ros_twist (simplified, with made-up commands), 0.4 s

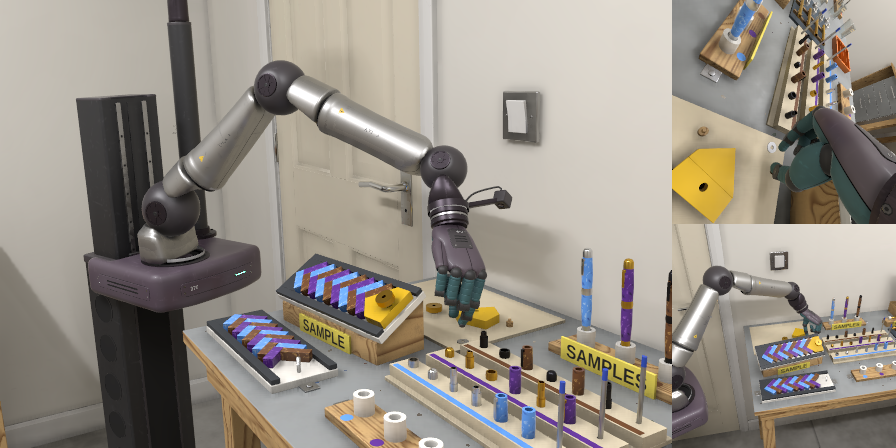R 697 61 906, -15 -7 -99, 81 -59 -8, 8, tips 15 30 124, 15 63 125, 6 44 74, -10 41 66, -21 39 59. Base. Camera 1246 -856 1295, -64 74 -22, 76 65 -4

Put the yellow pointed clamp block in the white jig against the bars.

twist: {linear: {x: 0.002, y: 0.000, z: -0.043}, angular: {x: 0.00, y: 0.00, z: 0.00}}
gripper: {position: 0.008}
thumb: {thumb_x: 0.000, thumb_y: 0.000, thumb_z: 0.000}
index: {index_x: 0.000, index_y: 0.000, index_z: 0.000}
middle: {middle_x: 0.000, middle_y: 0.000, middle_z: 0.000}
ring: {ring_x: 0.000, ring_y: 0.000, ring_z: 0.000}
little: {little_x: 0.000, little_y: 0.000, little_z: 0.000}
cmd_vel: {linear: {x: 0.000, y: 0.000}, angular: {z: 0.000}}
